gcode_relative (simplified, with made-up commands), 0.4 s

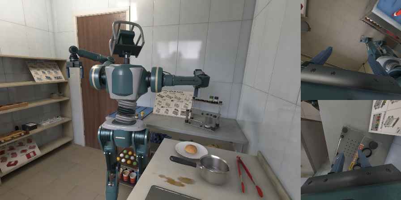R 401 -550 277, 0 0 -100, 100 2 0, 41. L 154 472 425, 0 0 -100, 0 -100 0, 110. Base. Camera -991 -294 519, 97 12 -22, 13 -99 3

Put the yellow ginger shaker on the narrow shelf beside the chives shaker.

T1 G91 G1 X8.0 Y78.1 Z-28.1 A0.2 B0.1 C-0.8 S41.0
